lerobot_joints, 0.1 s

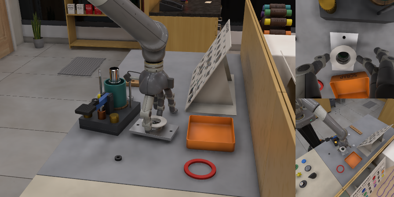R joints -5 55 13 80 -28 55 -67, 690 158 57, 0 2 -100, 26 97 2, 79, tips 0 -57 176, 30 95 176, 0 45 178, -30 95 176. Torso joints 853. Base. Camera 812 -893 625, -12 90 -42, 99 13 -2
{"j1.pos": -5.2, "j2.pos": 54.5, "j3.pos": 13.3, "j4.pos": 79.8, "j5.pos": -28.2, "j6.pos": 54.7, "j7.pos": -67.0, "grip.pos": 52, "thumb_x.pos": 0.0, "thumb_y.pos": -56.5, "thumb_z.pos": 175.7, "index_x.pos": 30.3, "index_y.pos": 95.0, "index_z.pos": 175.9, "middle_x.pos": 0.0, "middle_y.pos": 45.4, "middle_z.pos": 177.9, "ring_x.pos": -30.3, "ring_y.pos": 94.9, "ring_z.pos": 176.0, "t1.pos": 852.9, "forward.pos": 0.0, "left.pos": 0.0, "turn_left.pos": 0.0}

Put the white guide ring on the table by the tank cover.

{"j1.pos": -5.2, "j2.pos": 54.8, "j3.pos": 13.3, "j4.pos": 79.9, "j5.pos": -28.2, "j6.pos": 54.0, "j7.pos": -66.7, "grip.pos": 42, "thumb_x.pos": 0.0, "thumb_y.pos": -46.7, "thumb_z.pos": 175.2, "index_x.pos": 30.3, "index_y.pos": 95.5, "index_z.pos": 175.7, "middle_x.pos": 0.0, "middle_y.pos": 30.1, "middle_z.pos": 175.7, "ring_x.pos": -30.3, "ring_y.pos": 94.6, "ring_z.pos": 176.2, "t1.pos": 852.9, "forward.pos": 0.0, "left.pos": 0.0, "turn_left.pos": 0.0}
